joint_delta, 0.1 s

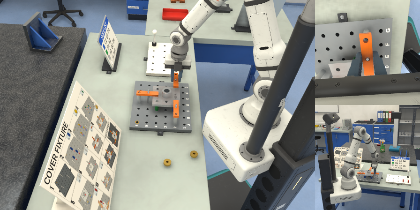R joints -31 21 129 0 30 -121, 397 204 950, 0 0 -100, -46 -89 0, 22. Torso joints 543. Base. Camera -497 772 1816, 63 -34 -70, -44 -90 4

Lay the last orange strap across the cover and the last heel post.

R500508502500490500490 B500500500
